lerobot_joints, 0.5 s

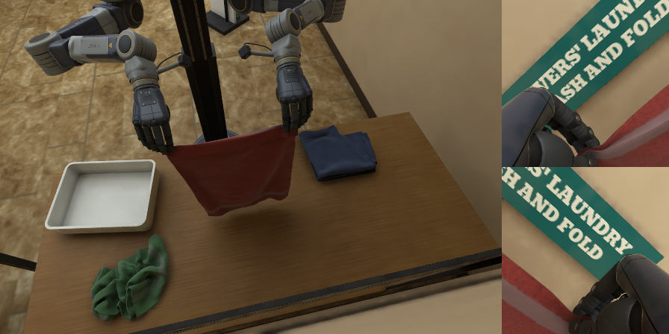R joints 31 98 -76 87 46 -67 56, 658 -96 546, 43 0 -90, 90 10 43, 0, tips 16 36 125, 18 52 126, 3 52 125, -13 47 121, -28 49 109. L joints 48 98 -75 89 56 -57 44, 658 204 546, 43 0 -90, -90 10 -43, 2, tips 10 -36 124, 21 -52 126, 4 -54 126, -13 -48 122, -28 -49 109. Torso joints 759. Base. Camera 1066 32 1079, -50 9 -86, 20 98 -1
{"right_j1.pos": 30.8, "right_j2.pos": 97.7, "right_j3.pos": -76.0, "right_j4.pos": 86.9, "right_j5.pos": 45.9, "right_j6.pos": -66.9, "right_j7.pos": 55.8, "right_grip.pos": 0, "right_thumb_x.pos": 16.5, "right_thumb_y.pos": 36.5, "right_thumb_z.pos": 124.9, "right_index_x.pos": 18.5, "right_index_y.pos": 51.8, "right_index_z.pos": 125.9, "right_middle_x.pos": 3.5, "right_middle_y.pos": 51.7, "right_middle_z.pos": 125.1, "right_ring_x.pos": -12.5, "right_ring_y.pos": 46.8, "right_ring_z.pos": 121.4, "right_little_x.pos": -27.5, "right_little_y.pos": 48.9, "right_little_z.pos": 109.4, "left_j1.pos": 48.0, "left_j2.pos": 97.6, "left_j3.pos": -75.3, "left_j4.pos": 89.2, "left_j5.pos": 55.5, "left_j6.pos": -56.8, "left_j7.pos": 44.2, "left_grip.pos": 2, "left_thumb_x.pos": 10.1, "left_thumb_y.pos": -36.3, "left_thumb_z.pos": 124.1, "left_index_x.pos": 21.1, "left_index_y.pos": -51.8, "left_index_z.pos": 125.8, "left_middle_x.pos": 4.1, "left_middle_y.pos": -54.3, "left_middle_z.pos": 126.4, "left_ring_x.pos": -13.0, "left_ring_y.pos": -47.6, "left_ring_z.pos": 122.4, "left_little_x.pos": -28.0, "left_little_y.pos": -49.2, "left_little_z.pos": 109.4, "t1.pos": 758.9, "forward.pos": 0.0, "left.pos": 0.0, "turn_left.pos": 0.0}

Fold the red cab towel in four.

{"right_j1.pos": 25.3, "right_j2.pos": 95.9, "right_j3.pos": -76.7, "right_j4.pos": 71.7, "right_j5.pos": 44.5, "right_j6.pos": -58.7, "right_j7.pos": 49.1, "right_grip.pos": 0, "right_thumb_x.pos": 17.4, "right_thumb_y.pos": 61.9, "right_thumb_z.pos": 114.5, "right_index_x.pos": 19.5, "right_index_y.pos": 37.0, "right_index_z.pos": 120.1, "right_middle_x.pos": 4.2, "right_middle_y.pos": 45.7, "right_middle_z.pos": 121.9, "right_ring_x.pos": -12.6, "right_ring_y.pos": 46.8, "right_ring_z.pos": 121.4, "right_little_x.pos": -27.6, "right_little_y.pos": 49.2, "right_little_z.pos": 109.4, "left_j1.pos": 38.4, "left_j2.pos": 96.2, "left_j3.pos": -76.9, "left_j4.pos": 73.7, "left_j5.pos": 53.6, "left_j6.pos": -51.3, "left_j7.pos": 39.9, "left_grip.pos": 0, "left_thumb_x.pos": 17.3, "left_thumb_y.pos": -59.7, "left_thumb_z.pos": 114.9, "left_index_x.pos": 20.3, "left_index_y.pos": -39.8, "left_index_z.pos": 119.7, "left_middle_x.pos": 4.5, "left_middle_y.pos": -45.0, "left_middle_z.pos": 121.9, "left_ring_x.pos": -12.8, "left_ring_y.pos": -47.2, "left_ring_z.pos": 122.0, "left_little_x.pos": -27.9, "left_little_y.pos": -50.0, "left_little_z.pos": 109.4, "t1.pos": 757.9, "forward.pos": 0.2, "left.pos": 0.2, "turn_left.pos": 0.0}
